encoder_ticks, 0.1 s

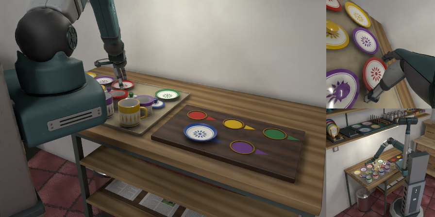R joints -47 57 94 -10 -14, 486 468 25, 14 -5 -99, 53 85 3, 96, tips 16 -20 119, 21 113 120, 4 114 121. Torso joints 734. Base. Camera -105 -607 484, 55 71 -44, 79 -61 0
1512,2698,3112,1931,1891,96,16,-20,119,21,113,120,4,114,121,734,0,0,2048

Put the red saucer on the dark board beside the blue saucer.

1512,2707,3110,1923,1891,96,16,-20,119,22,112,120,4,114,121,734,0,0,2048
